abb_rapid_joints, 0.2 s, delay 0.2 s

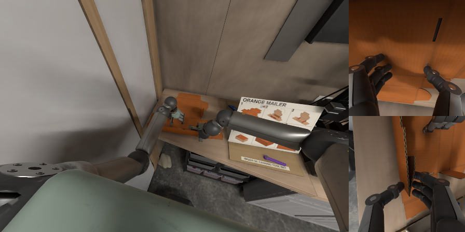R joints 72 26 -97 97 -56 -36 145, 566 -36 55, 41 16 -90, 90 6 43, 14, tips 0 -14 141, 23 17 145, 0 18 144, -23 18 144. L joints 25 -3 -3 76 -16 -84 -70, 664 154 22, 28 -7 -96, 1 100 -7, 71, tips 0 47 144, 23 -55 146, 0 -41 147, -23 -41 147. Torso joints 918. Base. Camera 125 19 716, 62 17 -76, 26 -97 0
T_ROB_R: MoveAbsJ [72.0,26.0,-97.2,97.3,-55.7,-36.4,144.6], vmax, fine, tool0;
T_ROB_R: g_MoveTo 14.2;
T_ROB_R: Set_thumb [0.0,-14.1,140.9];
T_ROB_R: Set_index [23.0,17.4,144.8];
T_ROB_R: Set_middle [0.0,17.8,144.2];
T_ROB_R: Set_ring [-23.0,17.8,144.2];
T_ROB_L: MoveAbsJ [25.0,-2.9,-3.1,75.9,-15.8,-84.0,-70.3], vmax, fine, tool0;
T_ROB_L: g_MoveTo 70.5;
T_ROB_L: Set_thumb [0.0,47.1,144.2];
T_ROB_L: Set_index [23.0,-55.4,145.5];
T_ROB_L: Set_middle [0.0,-41.2,146.6];
T_ROB_L: Set_ring [-23.0,-40.8,146.5];
Set_torso [918.5];
Set_base [0.0,0.0,0.0];

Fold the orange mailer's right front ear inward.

T_ROB_R: MoveAbsJ [72.1,25.1,-96.9,96.9,-56.5,-36.4,145.3], vmax, fine, tool0;
T_ROB_R: g_MoveTo 14.6;
T_ROB_R: Set_thumb [0.0,-15.5,142.9];
T_ROB_R: Set_index [23.0,16.4,145.8];
T_ROB_R: Set_middle [0.0,17.3,145.6];
T_ROB_R: Set_ring [-23.0,17.3,145.6];
T_ROB_L: MoveAbsJ [24.6,-2.9,-2.7,74.1,-16.2,-82.2,-71.0], vmax, fine, tool0;
T_ROB_L: g_MoveTo 54.9;
T_ROB_L: Set_thumb [0.0,41.8,145.2];
T_ROB_L: Set_index [23.0,-50.7,146.4];
T_ROB_L: Set_middle [0.0,-42.5,146.6];
T_ROB_L: Set_ring [-23.0,-41.4,146.6];
Set_torso [917.5];
